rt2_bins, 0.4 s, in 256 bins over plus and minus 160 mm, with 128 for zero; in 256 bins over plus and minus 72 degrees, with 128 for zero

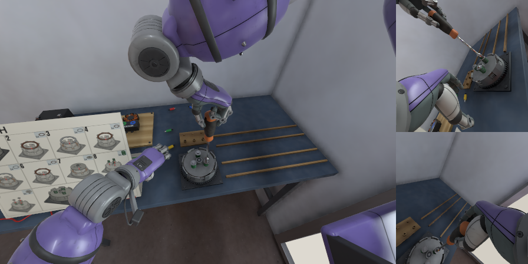R 399 -122 269, 1 -1 -100, 9 -100 1, 23, tips 15 28 124, 23 66 125, 7 68 125, -11 44 55. L 408 47 95, 41 -3 -91, -59 75 -29, 70, tips 15 -4 125, 21 -89 125, 4 -89 125, -12 -90 122. Base. Camera 132 -20 540, 65 -17 -74, -25 -97 0

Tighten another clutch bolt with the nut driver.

0 128 128 128 128 128 131 196 126 113 133 129 136 130 128 137 131 128 128 128 128 128 128 128 128 128 69 128 128 128 128 128 128 128 128 128 128 128 128 128 128 128
